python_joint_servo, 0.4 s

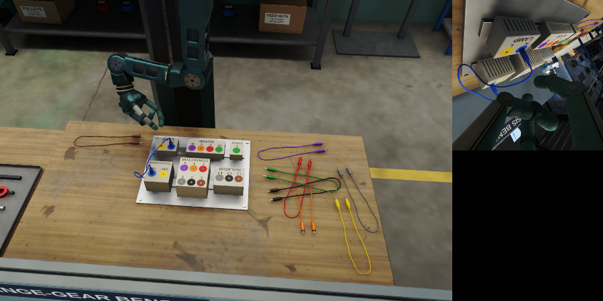R joints 126 -4 101 31 -109 -163, 96 -175 962, 81 37 -44, 14 61 78, 30, tips 0 30 106, 17 10 152, -18 10 152. Torso joints 833. Base. Camera 969 -312 1866, -58 27 -77, 42 91 0
arm.servo_j([2.206, -0.078, 1.761, 0.544, -1.898, -2.846])
arm.gripper.move(0.030)
arm.move_thumb(0.000, 0.030, 0.106)
arm.move_index(0.017, 0.010, 0.152)
arm.move_middle(-0.018, 0.010, 0.152)
torso.move(0.833)
base.move(0.000, 0.000, 0.000)

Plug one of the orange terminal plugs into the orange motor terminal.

arm.servo_j([2.206, -0.078, 1.765, 0.544, -1.907, -2.841])
arm.gripper.move(0.029)
arm.move_middle(-0.018, 0.010, 0.153)
